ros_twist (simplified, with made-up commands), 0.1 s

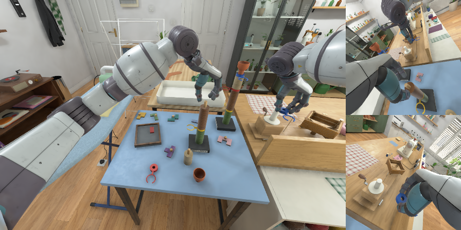R 871 -306 1029, -1 0 -100, 26 -97 0, 30, tips 22 32 153, 33 83 155, 8 81 155. L 771 47 1084, -1 0 -100, -64 77 1, 42, tips 22 -26 153, 33 -89 155, 9 -89 154. Head 18 38. Camera 224 26 1389, 75 24 -61, 31 -95 0

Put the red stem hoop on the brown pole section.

right_twist: {linear: {x: 0.000, y: 0.001, z: 0.000}, angular: {x: 0.00, y: 0.00, z: 0.00}}
right_gripper: {position: 0.014}
right_thumb: {thumb_x: 0.000, thumb_y: 0.000, thumb_z: 0.000}
right_index: {index_x: 0.000, index_y: 0.000, index_z: 0.000}
right_middle: {middle_x: 0.000, middle_y: 0.000, middle_z: 0.000}
left_twist: {linear: {x: -0.113, y: 0.120, z: 0.029}, angular: {x: 0.00, y: 0.00, z: 0.00}}
left_gripper: {position: 0.050}
left_thumb: {thumb_x: 0.000, thumb_y: 0.000, thumb_z: 0.000}
left_index: {index_x: 0.000, index_y: 0.000, index_z: 0.000}
left_middle: {middle_x: 0.000, middle_y: 0.000, middle_z: 0.000}
head: {pan: 0.00, tilt: 0.00}
